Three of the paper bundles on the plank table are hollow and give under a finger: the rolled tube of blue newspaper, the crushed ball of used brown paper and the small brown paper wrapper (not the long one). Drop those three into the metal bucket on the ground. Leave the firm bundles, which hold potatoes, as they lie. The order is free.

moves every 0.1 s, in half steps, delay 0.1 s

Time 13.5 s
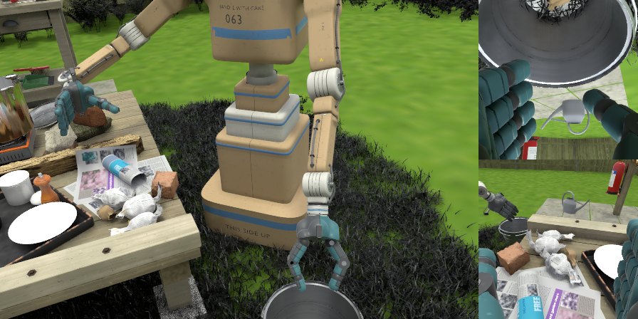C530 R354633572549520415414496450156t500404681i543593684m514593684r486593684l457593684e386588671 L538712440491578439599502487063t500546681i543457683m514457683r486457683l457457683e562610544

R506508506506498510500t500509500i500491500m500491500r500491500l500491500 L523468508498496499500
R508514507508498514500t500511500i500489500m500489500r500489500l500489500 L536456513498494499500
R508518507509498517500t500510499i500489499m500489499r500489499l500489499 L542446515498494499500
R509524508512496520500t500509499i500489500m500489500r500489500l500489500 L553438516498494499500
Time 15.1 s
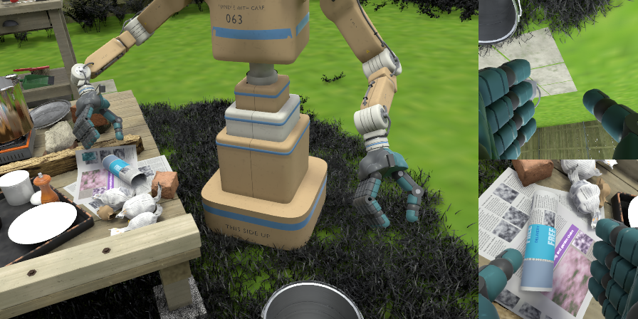C530 R361660579533573440436471429088t500441681i543555684m514555684r486555684l457555684e389586680 L592667452511574434599494510063t500546681i543457683m514457683r486457683l457457683e614608571

R508520507513492514500 L566464509498492495500
R508518507511494513500 L555470508499494497500
R508514507508494511500 L546474508499494497500
R506510506507494508500 L537478507
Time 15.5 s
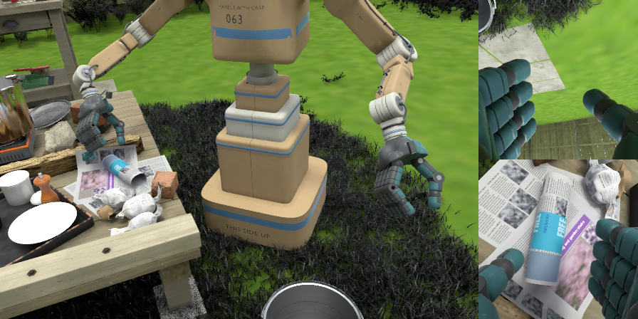C530 R362665580528581448443471423087t500442681i543555684m514555684r486555684l457555684e390588679 L605661454517574434598491515063t500546681i543457683m514457683r486457683l457457683e625599573

R504508505506496506500 L527482506498498499500
R502504501503498504500 L516490504
hold
hold
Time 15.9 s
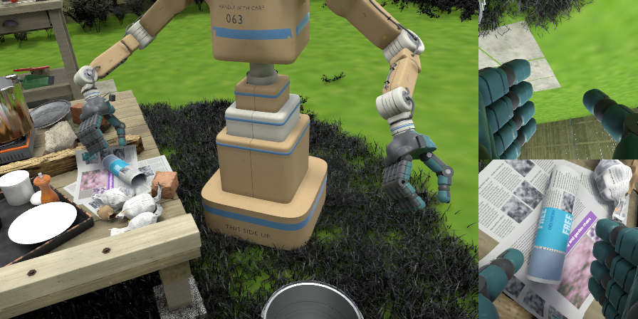C530 R363667580526584452446471421087t500442681i543555684m514555684r486555684l457555684e391590679 L610658455518573434598491517063t500546681i543457683m514457683r486457683l457457683e630594573

R501496503
hold
hold
L500498500
R503494504 L498500499
